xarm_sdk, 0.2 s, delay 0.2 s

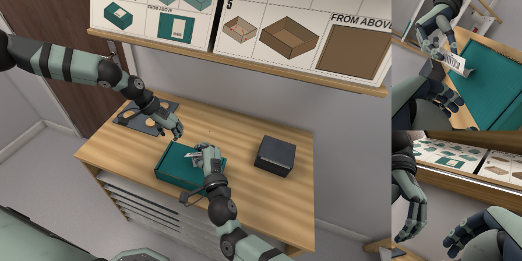R 473 -134 156, 56 65 -52, 67 1 74, 16, tips 13 10 105, 19 41 103, 5 36 103, -9 34 54. L 503 -17 134, 11 0 -99, -3 100 0, 33, tips 13 -17 104, 17 -62 105, 4 -62 105, -10 -63 102. Base. Camera 139 -248 645, 62 23 -75, 37 -93 2
right.set_servo_cartesian([473.3, -133.8, 156.4, 124.9, -25.2, 122.4])
right.set_gripper_position(166)
right.move_thumb(13.0, 10.4, 105.3)
right.move_index(18.6, 41.1, 103.1)
right.move_middle(5.0, 36.5, 102.6)
right.move_ring(-8.6, 34.3, 53.6)
left.set_servo_cartesian([503.4, -17.5, 134.2, -180.0, 6.3, -178.3])
left.set_gripper_position(347)
left.move_thumb(13.0, -16.7, 104.2)
left.move_index(17.5, -62.2, 105.2)
left.move_middle(3.7, -62.3, 105.3)
left.move_ring(-10.5, -62.9, 102.3)
base.move(0.0, 0.0, 0.0)

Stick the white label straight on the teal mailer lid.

right.set_servo_cartesian([473.3, -133.5, 156.2, 124.9, -25.2, 122.4])
right.set_gripper_position(0)
right.move_thumb(13.1, 24.4, 102.3)
right.move_index(17.6, 31.1, 101.1)
right.move_middle(4.2, 31.3, 101.6)
right.move_ring(-8.6, 34.3, 50.5)
left.set_gripper_position(348)
left.move_thumb(13.1, -16.4, 104.2)
left.move_index(17.4, -62.5, 105.2)
left.move_middle(3.7, -62.4, 105.3)
left.move_ring(-10.5, -62.0, 102.2)
base.move(-0.2, 0.0, 0.0)
